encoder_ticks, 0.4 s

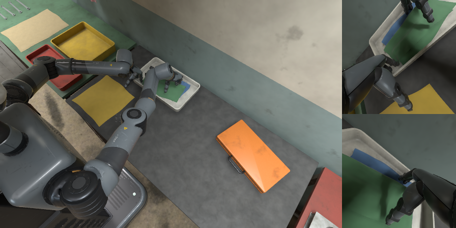R joints 75 -4 -79 21 59 -51 49, 732 43 29, -13 -2 -99, 99 1 -13, 96, tips 16 -13 122, 29 106 123, 6 107 124, -13 40 67. L joints 44 52 -54 96 52 -81 49, 582 223 42, -41 9 -91, -91 -5 40, 72, tips 17 13 122, 29 -108 123, 6 -44 75, -13 -40 67. Torso joints 659. Base. Camera 194 -430 977, 36 32 -88, 67 -74 0
2906,2006,1149,2286,2725,1471,2610,96,16,-13,122,29,106,123,6,107,124,-13,40,67,2548,2637,1430,3143,2639,1127,2605,72,17,13,122,29,-108,123,6,-44,75,-13,-40,67,659,0,0,2048

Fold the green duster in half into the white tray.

2911,1999,1131,2272,2748,1477,2605,96,16,-13,122,29,106,123,6,107,124,-13,40,67,2543,2641,1430,3152,2642,1123,2608,72,17,12,122,29,-110,121,6,-44,75,-13,-41,66,659,0,0,2048
